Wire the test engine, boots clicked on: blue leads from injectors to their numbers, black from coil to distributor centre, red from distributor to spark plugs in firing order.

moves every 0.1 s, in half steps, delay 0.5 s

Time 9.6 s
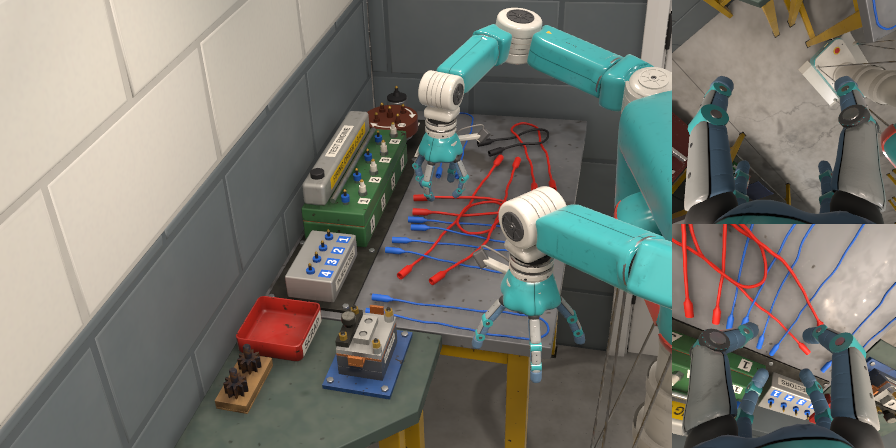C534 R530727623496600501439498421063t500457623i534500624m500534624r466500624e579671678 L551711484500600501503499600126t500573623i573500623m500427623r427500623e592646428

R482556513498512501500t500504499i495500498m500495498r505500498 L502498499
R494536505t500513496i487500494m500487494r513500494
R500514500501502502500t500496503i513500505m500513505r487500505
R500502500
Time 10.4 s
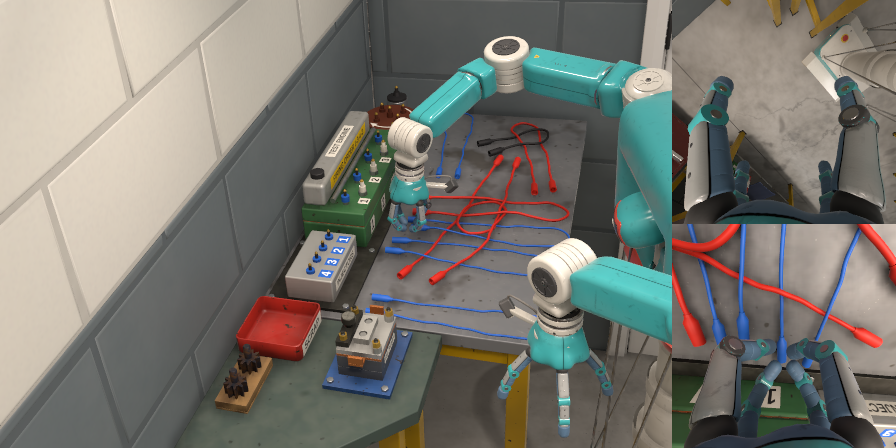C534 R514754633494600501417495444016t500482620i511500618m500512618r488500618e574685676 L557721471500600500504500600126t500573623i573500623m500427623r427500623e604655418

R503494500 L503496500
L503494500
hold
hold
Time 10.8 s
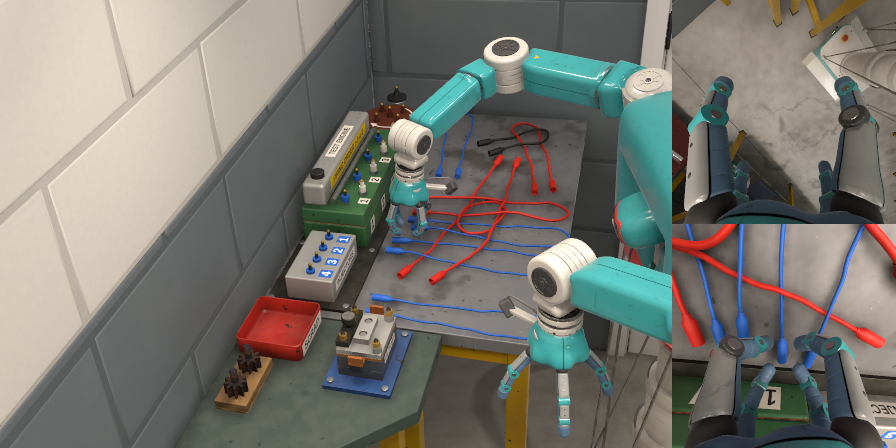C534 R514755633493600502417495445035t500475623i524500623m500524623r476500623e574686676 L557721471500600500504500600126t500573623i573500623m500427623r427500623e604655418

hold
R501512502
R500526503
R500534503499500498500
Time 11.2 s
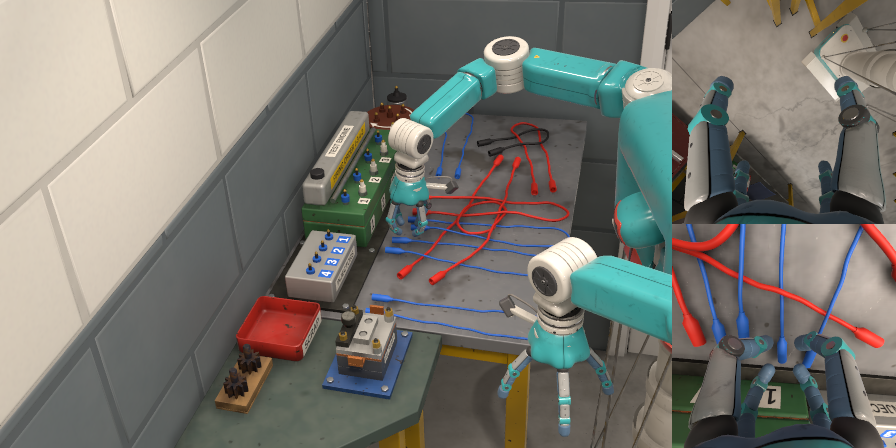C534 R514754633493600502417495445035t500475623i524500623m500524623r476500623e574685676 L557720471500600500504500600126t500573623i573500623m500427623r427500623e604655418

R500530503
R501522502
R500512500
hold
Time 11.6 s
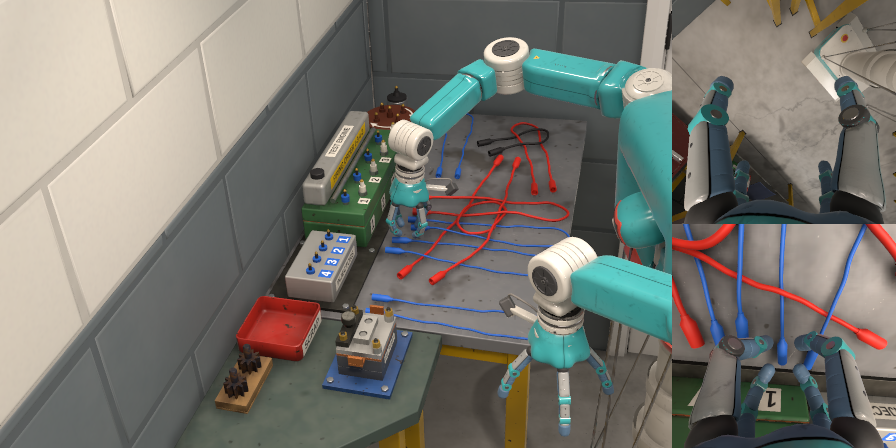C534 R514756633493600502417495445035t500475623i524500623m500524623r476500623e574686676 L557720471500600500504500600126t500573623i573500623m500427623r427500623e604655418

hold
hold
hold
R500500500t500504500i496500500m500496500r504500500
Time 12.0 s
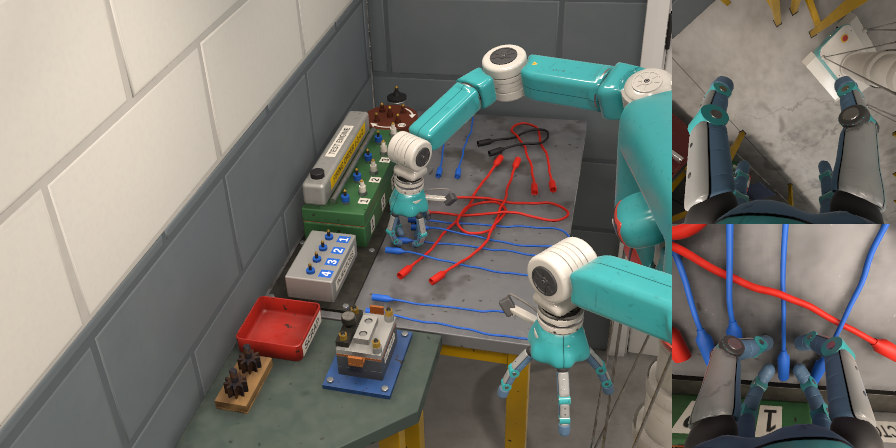C534 R514762634494600501417496445035t500475623i524500623m500524623r476500623e573690675 L557720471500600500504500600126t500573623i573500623m500427623r427500623e604655418

R498502501
Rt500504500m500496500r504500500
R501502502500502500500t500504500i496500500m500496500r504500500
Rt500504500i496500500m500496500r504500500
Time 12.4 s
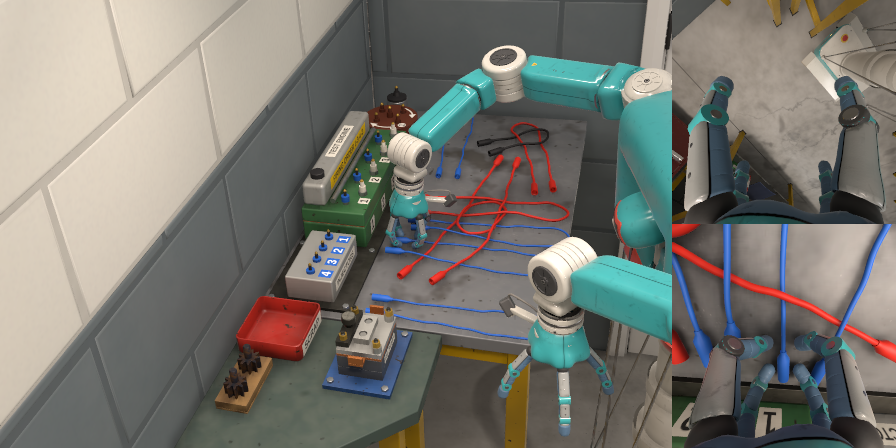C534 R514763634494600501417496445035t500475623i524500623m500524623r476500623e573690675 L557720471500600500504500600126t500573623i573500623m500427623r427500623e604655418

Rt500504500m500496500r504500500
Rt500504500i496500500m500496500r504500500
Rt500504501i496500501m500500501r499500500
Rt500504501m500501500r499500500
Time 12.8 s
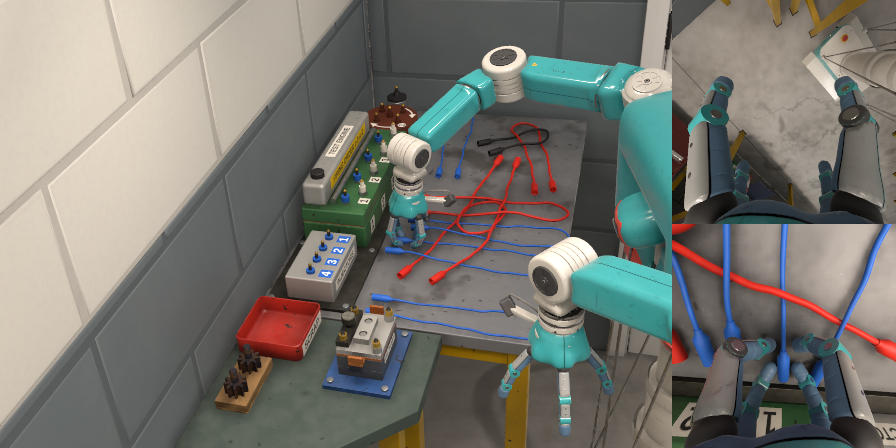C534 R514763634494600501417496445028t500479623i521500623m500521623r479500623e573690675 L557720471500600500504500600126t500573623i573500623m500427623r427500623e604655418

Rt500504501i496500501
Rt500505500i495500500
Rt500505500i495500500
Rt500504498i494500497m500494498r506500498
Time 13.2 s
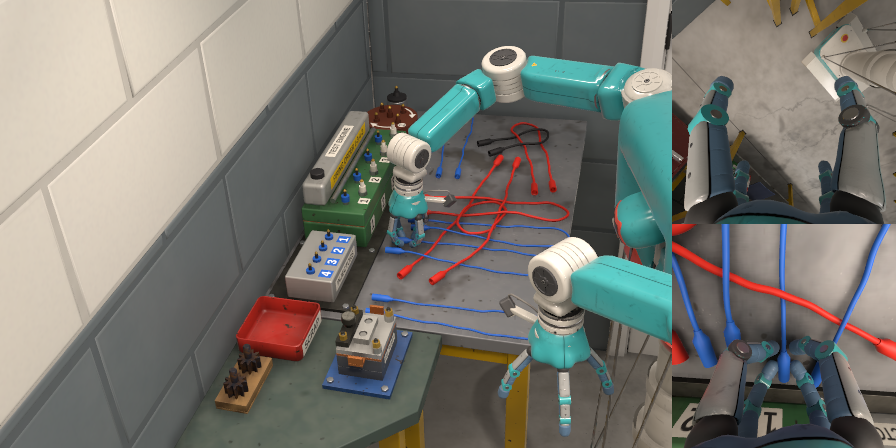C534 R514763634494600501416496445020t500484623i516500623m500518623r482500623e573690675 L557720471500600500504500600126t500573623i573500623m500427623r427500623e604655418

Rt500513493i482500490m500481491r519500491
Rt500520486i472500479m500471482r529500482
Rt500522484i469500476m500469479r530500479
Rt500521485i470500477m500471480r528500480
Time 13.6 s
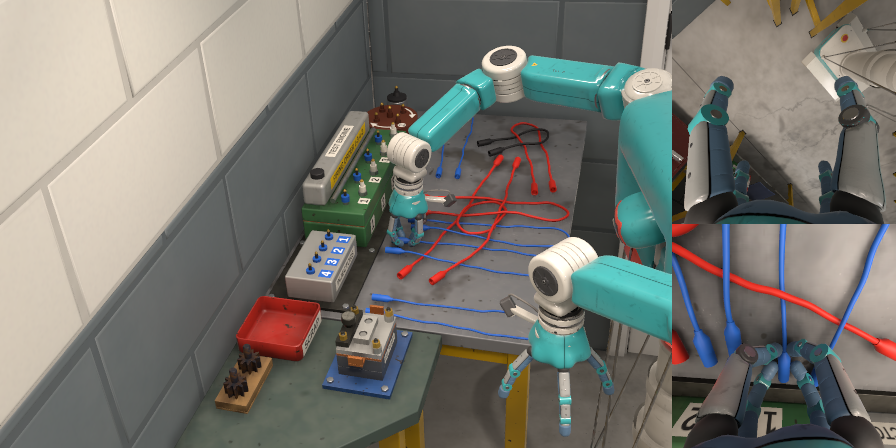C534 R514763634494600501416496445017t500489624i513500624m500519623r481500623e573690675 L557720471500600500504500600126t500573623i573500623m500427623r427500623e604655418

R500492500e500490500
R500478500501498502500
R497460500508488504500
R494444502519472505500
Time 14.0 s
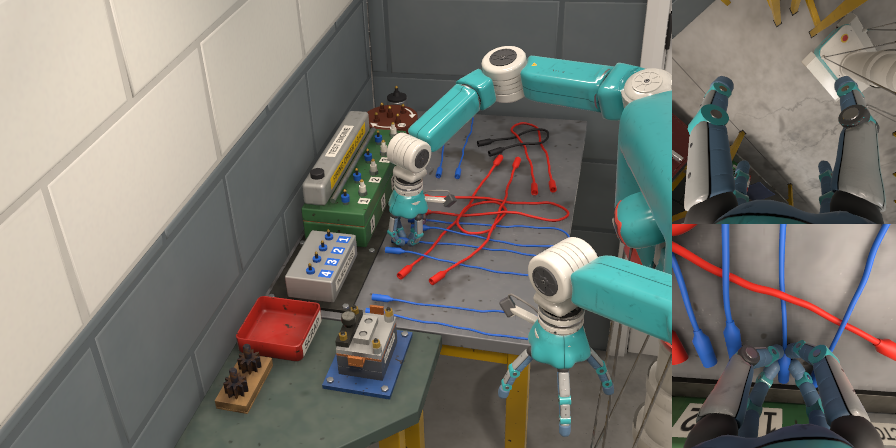C534 R514763634494600501416496445010t500491623i510500623m500515622r486500622e573690675 L557720471500600500504500600126t500573623i573500623m500427623r427500623e604655418

R488440501531460504500
R484442499538450504500
R480448500544446502500
R480452500547446499500
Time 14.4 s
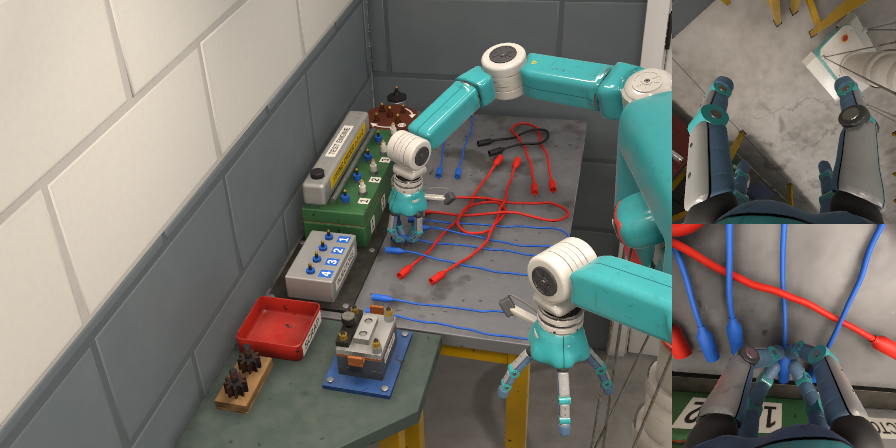C534 R513760634493600502417496444009t500491622i510500622m500514622r486500622e573689675 L557720471500600500504500600126t500573623i573500623m500427623r427500623e604655418

R480456500548446494500e476464455
R478458501552448488500
R478460501554450484500
R478464501554452482500
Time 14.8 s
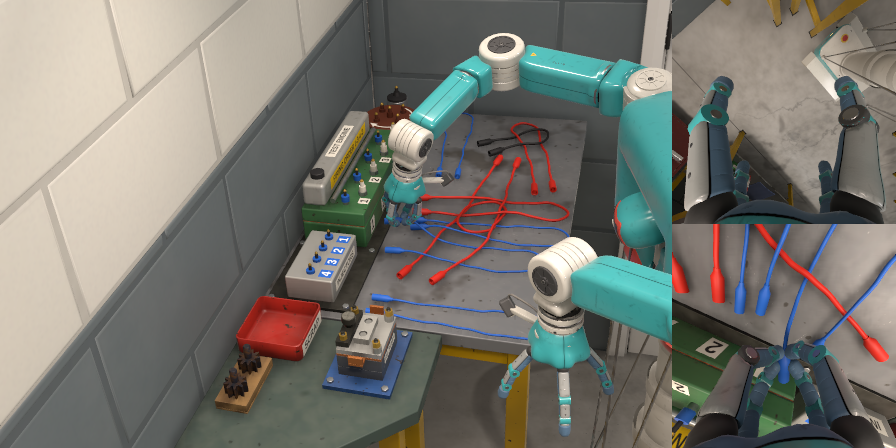C534 R510748634486596523439510421009t500491622i510500622m500514622r486500622e570682671 L557720471500600500504500600126t500573623i573500623m500427623r427500623e604655417

R478466501554454479500
R477466503555458476500
R477466503557462472500
R475466504558464471500
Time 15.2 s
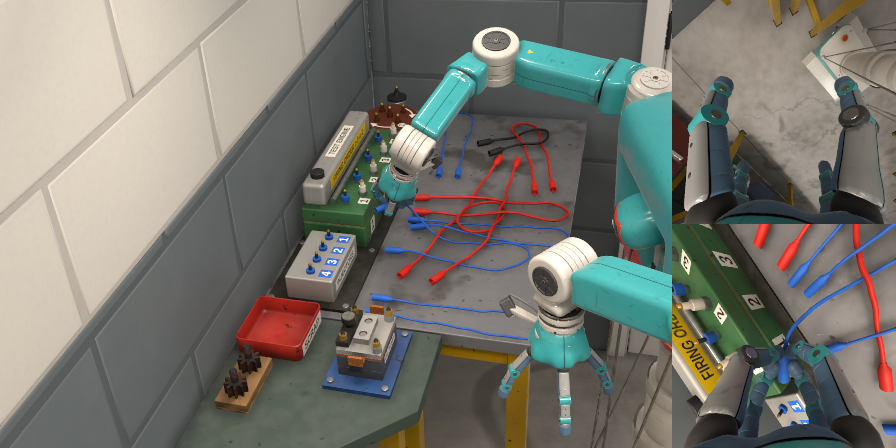C534 R505739635477584550475544414009t500492622i510500622m500514622r486500622e565674662 L557720471500600500504500600126t500573623i573500623m500427623r427500623e604655418

R472466503559468468500
R472466503559474465500
R470464503559478462500e486502435
R465464504559482462500e490504437
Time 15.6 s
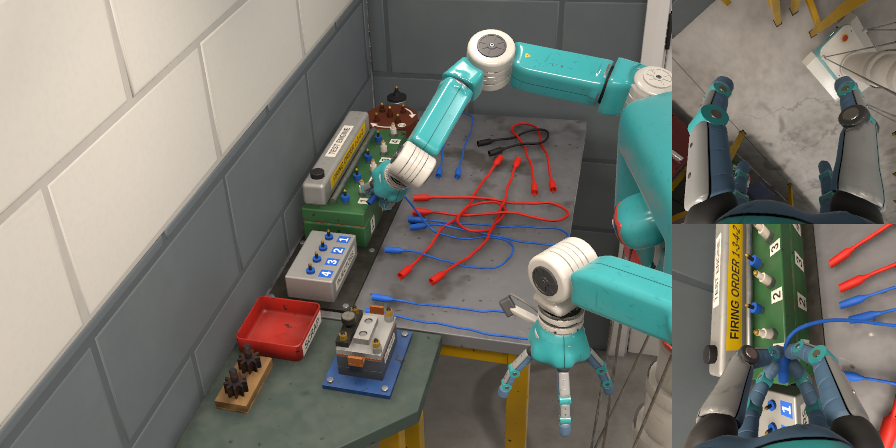C534 R500732636469563571512577437009t500492622i510500622m500514622r486500622e560671651 L557720471500600500504500600126t500573623i573500623m500427623r427500623e604655417

R459470506553486464500
R456480508546492468500
R465494507535496476500
R482510503524496485500
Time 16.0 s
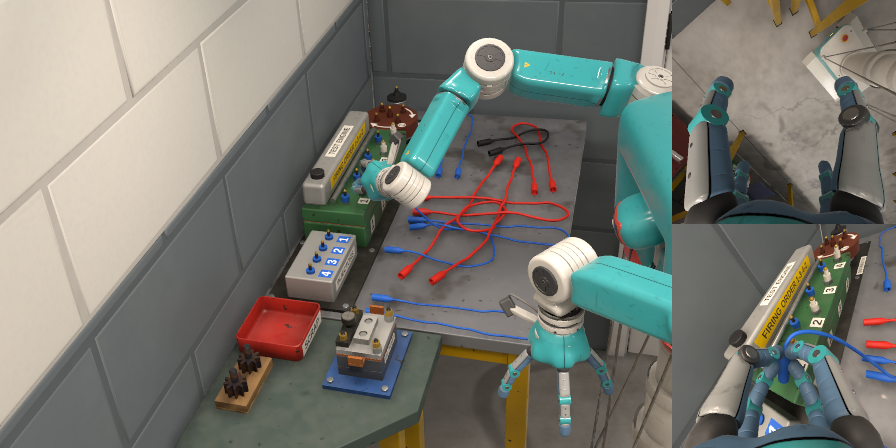C534 R493724637464536586543588481009t500492622i510500622m500514622r486500622e557670639 L557720471500600500504500600126t500573623i573500623m500427623r427500623e604655417

R496514501512498493500
hold
R502498499500500500500
hold
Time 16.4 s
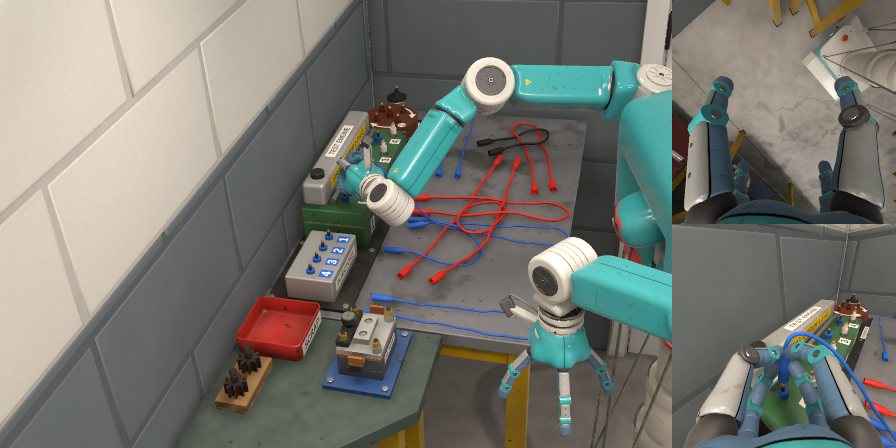C534 R484718639463511592564575517009t500492622i510500622m500514622r486500622e555674626 L557720471500600500504500600126t500573623i573500623m500427623r427500623e604655418

R503498500
R501500502
R502506503
R504514502503500500500
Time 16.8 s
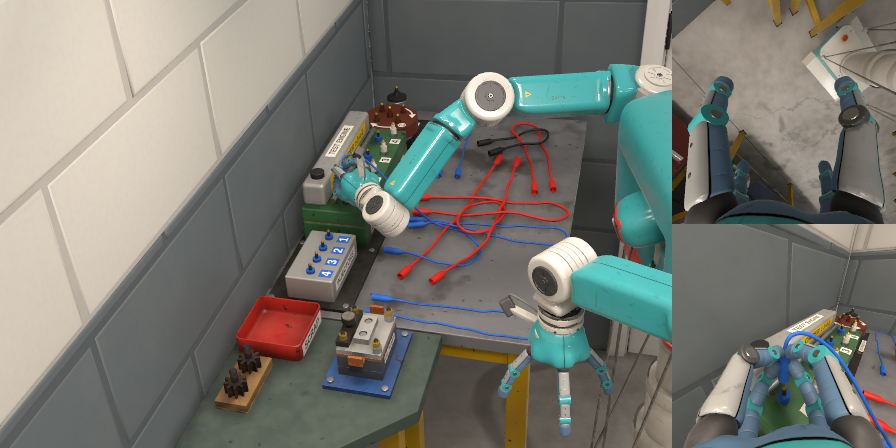C534 R483720639463505593568570523009t500492622i510500622m500514622r486500622e555679623 L557720471500600500504500600126t500573623i573500623m500427623r427500623e604655418

R503518500
R502516499
R502514499
R503512500
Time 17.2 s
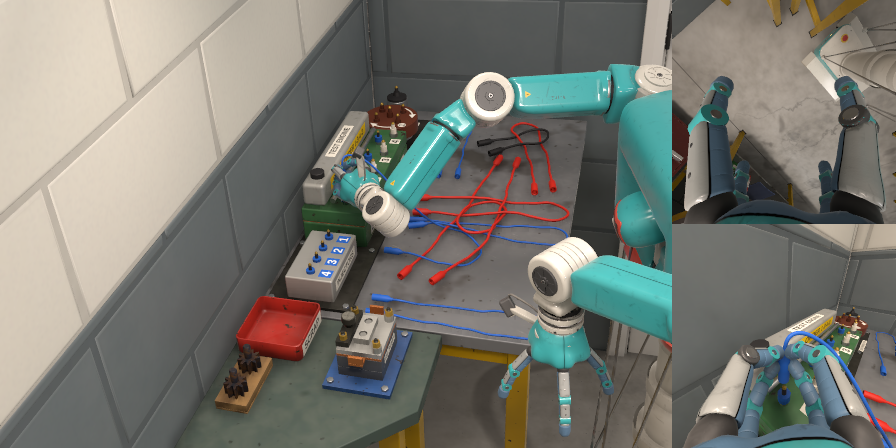C534 R482721639462506593568570523009t500492622i510500622m500514622r486500622e555679623 L557720471500600500504500600126t500573623i573500623m500427623r427500623e604655418

R503514500
R503516500
R501514502
hold
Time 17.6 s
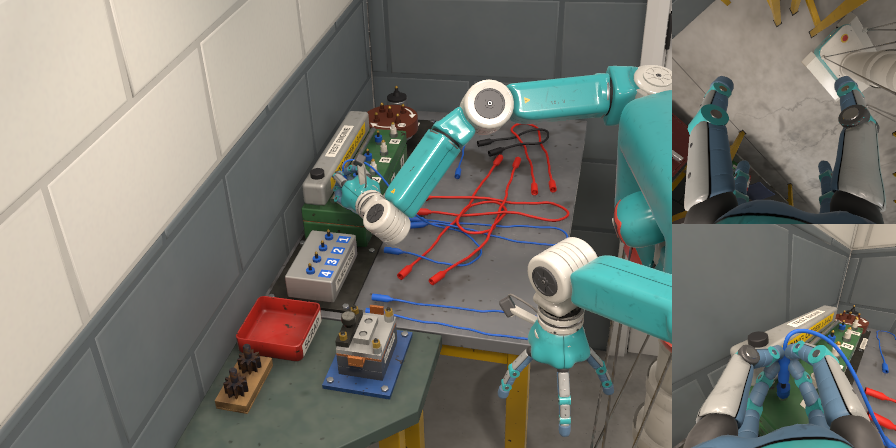C534 R483725639462504593568570524009t500492622i510500622m500514622r486500622e554683622 L557720471500600500504500600126t500573623i573500623m500427623r427500623e604655418

hold
hold
R503516500
R503526500
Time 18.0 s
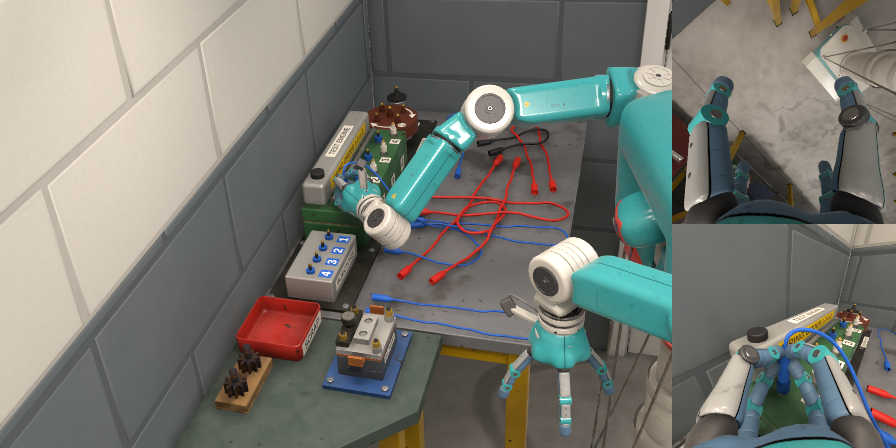C534 R483727639462504593567570524009t500491622i510500622m500514622r486500622e554685621 L557720471500600500504500600126t500573623i573500623m500427623r427500623e604655418

R503534500
R503540500
R503534500500500497500
R502530499503498498500
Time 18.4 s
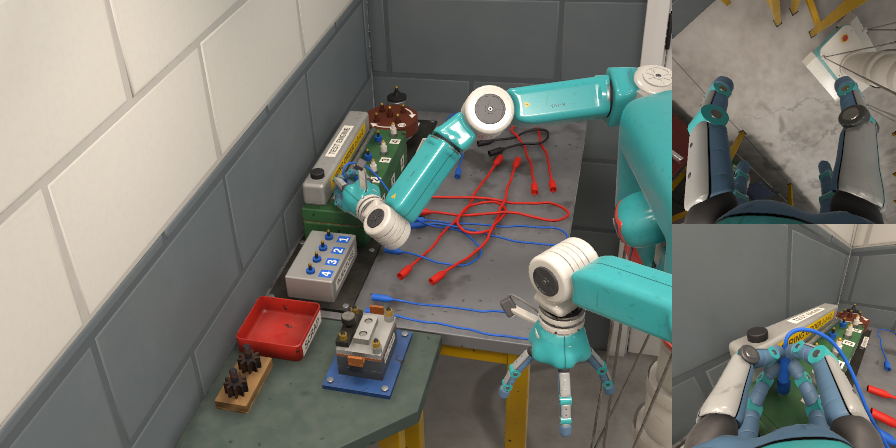C534 R483727639462504593567570524009t500491622i510500622m500514622r486500622e554685621 L557720471500600500504500600126t500573623i573500623m500427623r427500623e604655418

R503516500499498496500
R501500502494500492500
R501492502
R501490502
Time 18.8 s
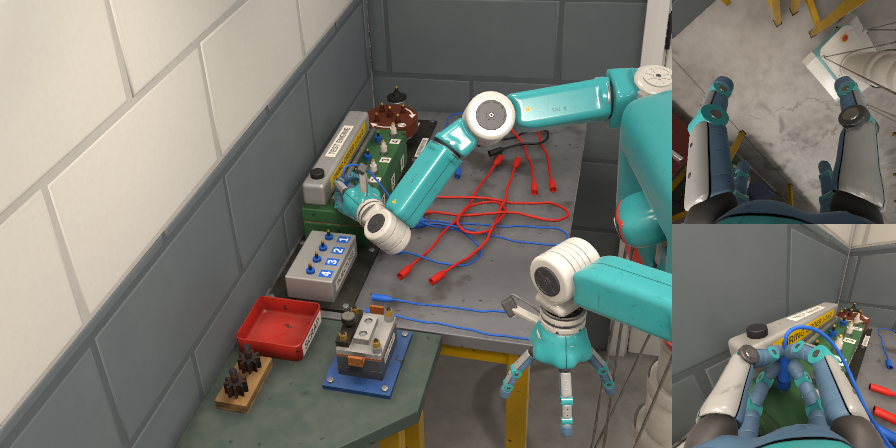C534 R483729639463501593566571525009t500491622i510500622m500514622r486500622e555688620 L558720470500600501504499600126t500573623i573500623m500427623r427500623e604654418

hold
hold
R503492500
Rt500517489i475500483m500475484r525500484
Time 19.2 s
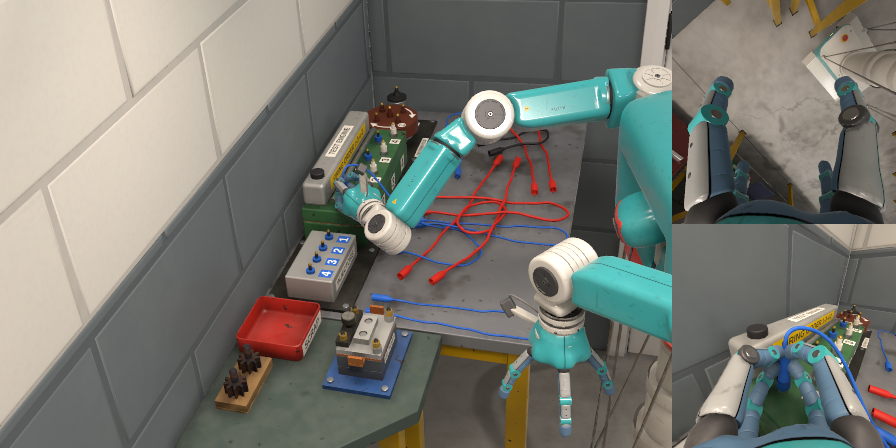C534 R483728639462502593567569526009t500492622i509500622m500514622r486500622e555687621 L557720471500600500504500600126t500573623i573500623m500427623r427500623e604655418

Rt500514491i479500485m500478486r522500486
R503494500t500502497i493500494m500490494r510500494
Rt500488501i510500500m500505500r495500500
R503494498t500484501i516500501m500510501r490500501
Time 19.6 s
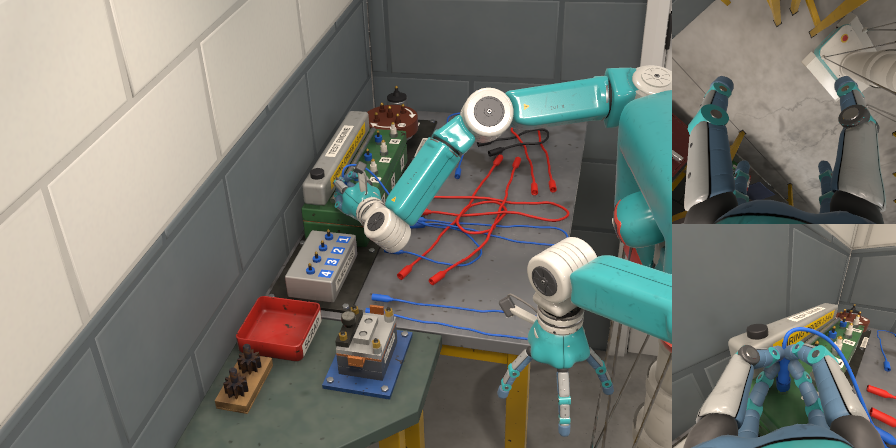C534 R483728639462503593568569525008t500492622i509500622m500514622r486500622e554686621 L557720471500600500504500600126t500573623i573500623m500427623r427500623e604655418

R506490491t500483502i517500502m500511501r489500501
R509492483t500491501i512500502
R516486465i504500501m500503501r497500501
R525474441t500501500e503476470
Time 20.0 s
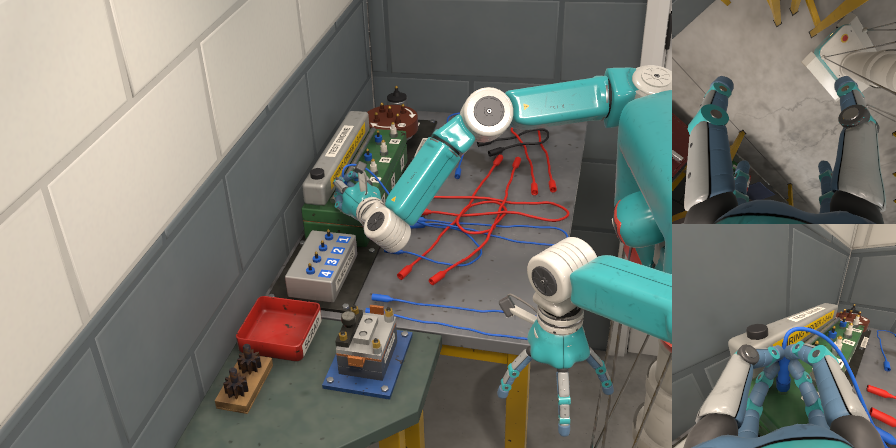C534 R483728639463503593568569525010t500491621i510500622m500515622r485500622e554686621 L557720471500600500504500600126t500573623i573500623m500427623r427500623e604655418

R532470430492500506500t500501500m500499500r501500500e504466469
R535472433478502517500
R537482449462504526500
R537498469453508534500e503464520
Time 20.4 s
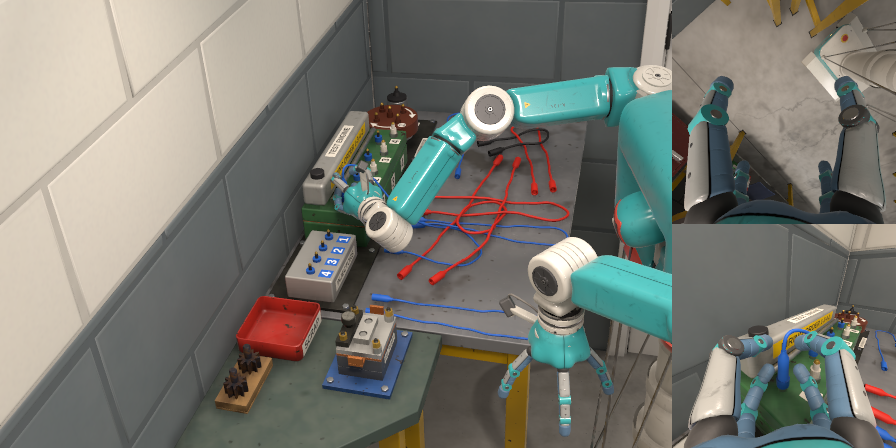C534 R484726637463503593568569525037t500474623i525500623m500525623r475500623e555685621 L557720471500600500504500600126t500573623i573500623m500427623r427500623e604655418

R535510486448512537500e505462529
R529516495443516538500e503464530
R527518502443520538500e505468539
R525518506444524535500e506476551
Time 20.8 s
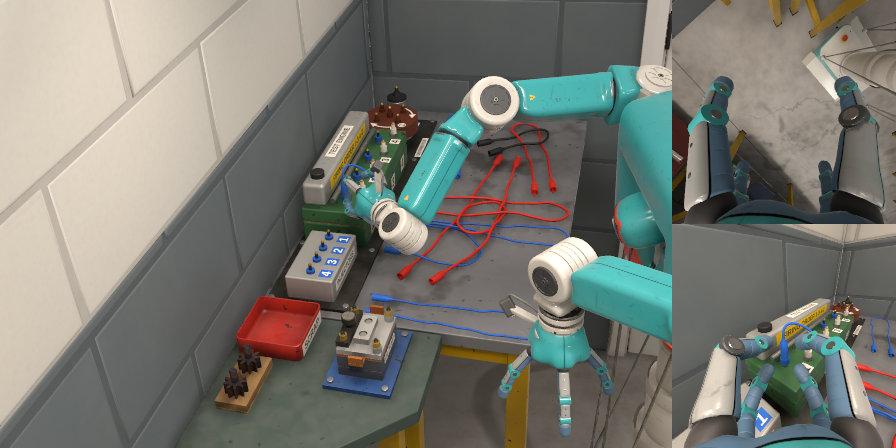C534 R491721622462510592561577517036t500475623i525500623m500525623r475500623e555678616 L557720471500600500504500600126t500573623i573500623m500427623r427500623e604655417

R522518506443530534500
R520518507444534532500
R519520508447536530500
R516520508448538527500
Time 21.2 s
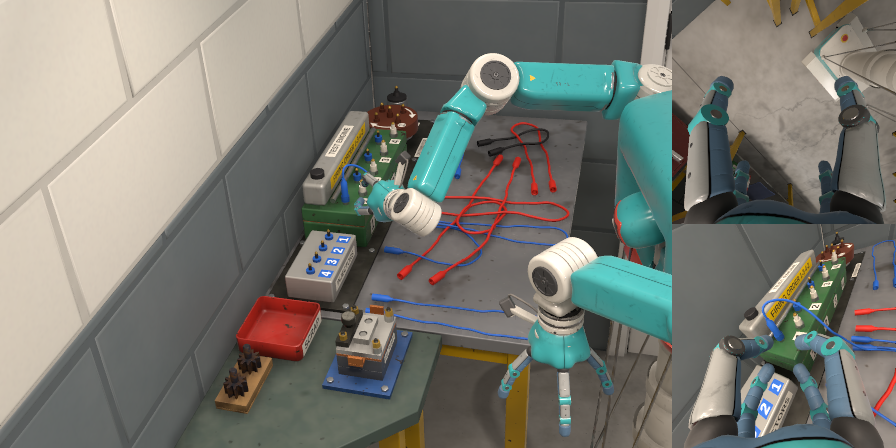C534 R497725619464536586537590478036t500475623i525500623m500525623r475500623e556670621 L557720471500600500504500600126t500573623i573500623m500427623r427500623e604655417

R514520509449542526500
R514520509450546523500
R513522508449548519500
R513524508451550515500
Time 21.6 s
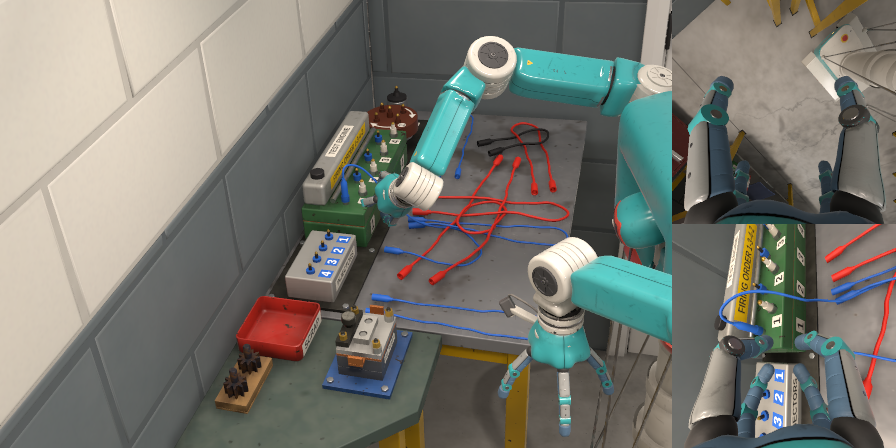C534 R502730620470562573506577437036t500475623i525500623m500525623r475500623e557667633 L557720471500600500504500600126t500573623i573500623m500427623r427500623e604655417

R513526508454552512500
R510526507456554508500
R509528508457556503500
R508532507458556501500
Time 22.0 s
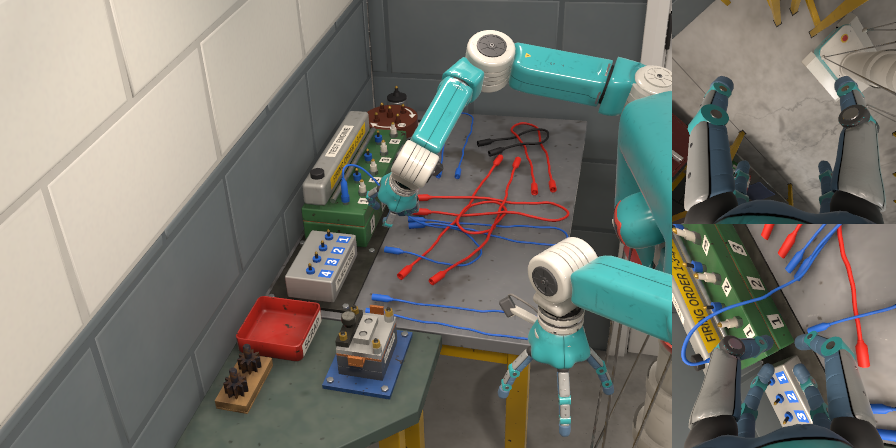C534 R505736622477582553470546417036t500475623i525500623m500525623r475500623e559670646 L557720471500600500504500600126t500573623i573500623m500427623r427500623e604655417

R506536505462554499500
R506536505466548495500
R505534504475538494500
R502526503485524496500
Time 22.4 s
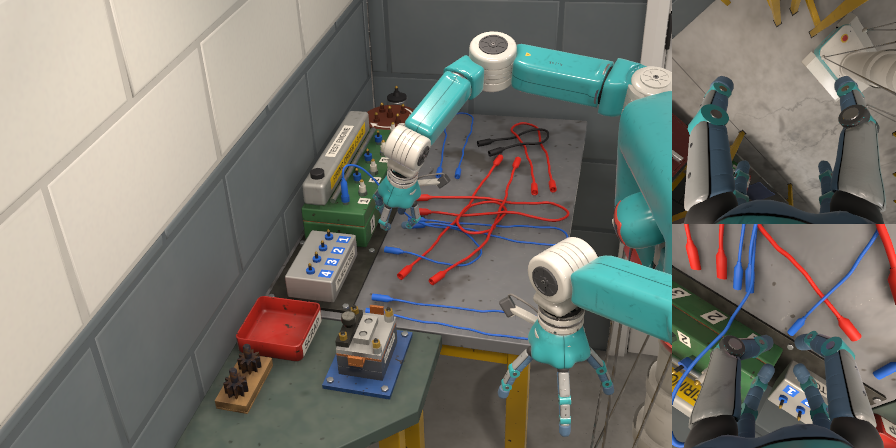C534 R507742623487595529435514426036t500475623i525500623m500525623r475500623e563675657 L557720471500600500504500600126t500573623i573500623m500427623r427500623e604655417

R503514500493512498500
R503504500497504500500
R502500499
R500498500500500500500
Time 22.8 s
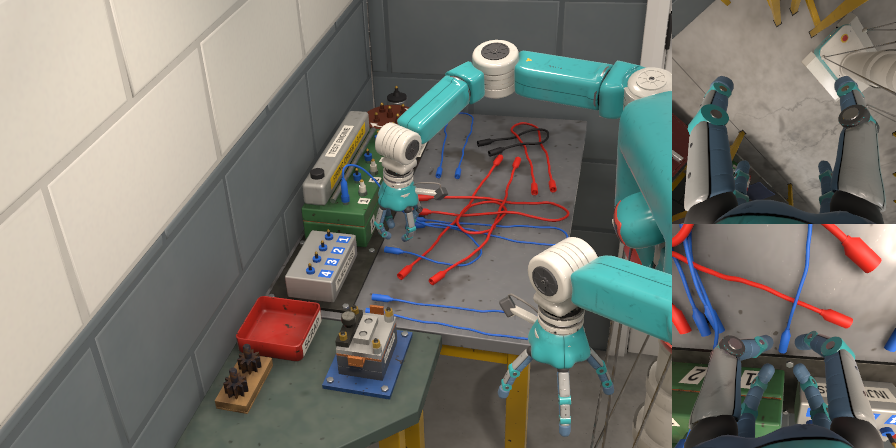C534 R509750623496600506411499454036t500475623i525500623m500525623r475500623e566682665 L557720471500600500504500600126t500573623i573500623m500427623r427500623e604655417

hold
hold
R502508499499504496500
R500520500496510491500
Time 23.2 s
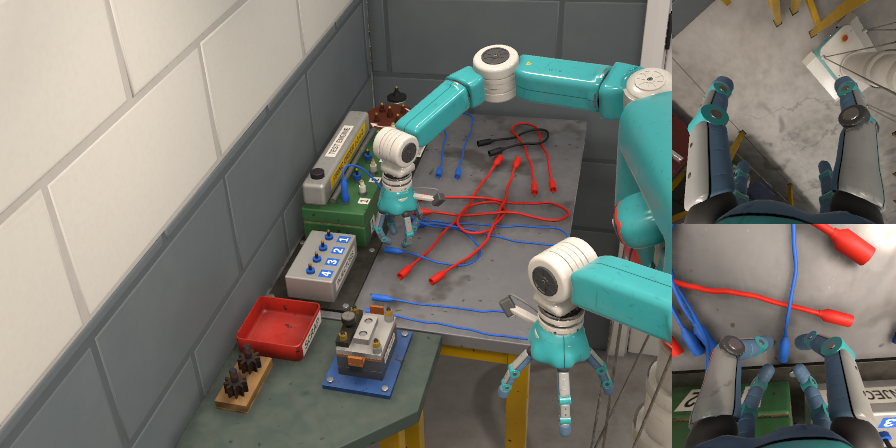C534 R509754623498600501408498462036t500475623i525500623m500525623r475500623e567686666 L557720471500600500504500600126t500573623i573500623m500427623r427500623e604655417

R500528500497510492500e494512489
R500528500499506496500
R502520499499502498500
R503512500
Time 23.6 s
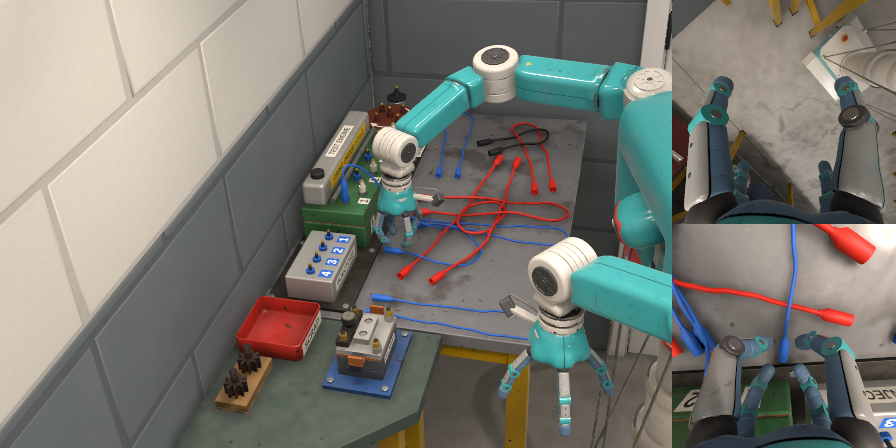C534 R509754623498600501407499462036t500475623i525500623m500525623r475500623e567686666 L557720471500600500504500600126t500573623i573500623m500427623r427500623e604655417

R503504500
R502500499
hold
hold
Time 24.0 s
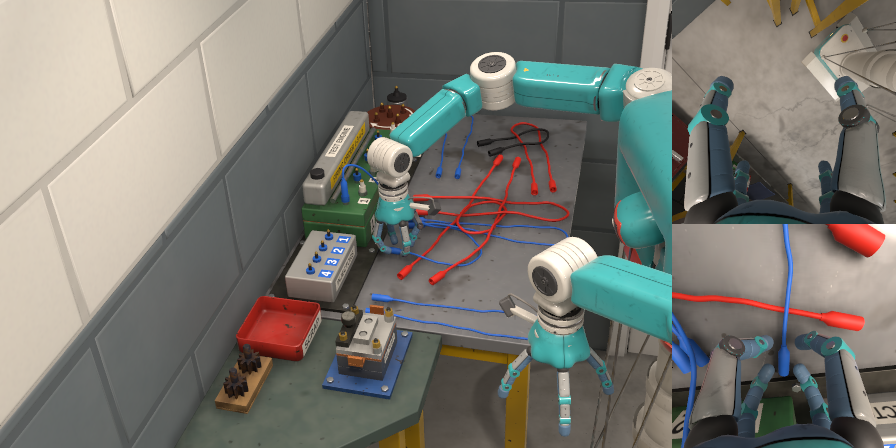C534 R509760623503600499405503468036t500475623i525500623m500525623r475500623e565688664 L557720471500600500504500600126t500573623i573500623m500427623r427500623e604655417

Rt500504500i495500500m500496500r504500500
R502498499501500502500t500505500m500495500r505500500
Rt500505500i494500500m500495500r505500500
Rt500505500i494500500m500495500r505500500
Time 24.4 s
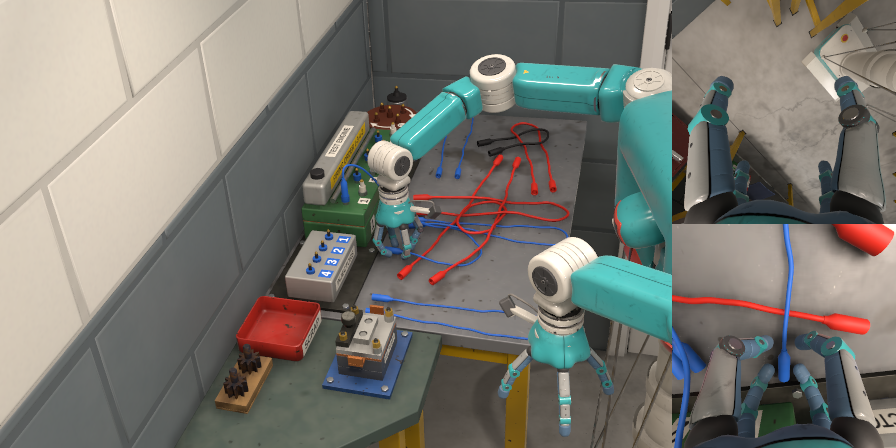C534 R509762623503600498405503468036t500475623i525500623m500525623r475500623e565690664 L557720471500600500504500600126t500573623i573500623m500427623r427500623e604655418

Rt500505500i494500500m500495500r505500500
Rt500505500i494500500m500495500r505500500
Rt500505500i494500500m500494500r506500500
Rt500505500i494500500m500500499r501500500
